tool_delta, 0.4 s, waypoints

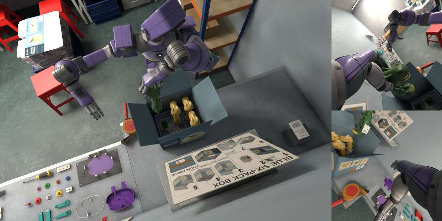R -450 894 356, 2 99 -17, 67 -14 -73, 96, tips 15 -36 106, 21 130 107, 4 130 109, -13 131 104. L -118 752 376, -9 98 -19, 95 14 29, 46, tips 14 -14 124, 21 -72 126, 4 -78 125, -12 -71 121. Base. Camera 2097, -7 94 34, 100 8 0

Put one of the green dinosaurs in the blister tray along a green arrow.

R500500500t500500500i500501500m500500500r500500499 L502506502503498501485t500479497i498512497m501507499r500503499 B500500500
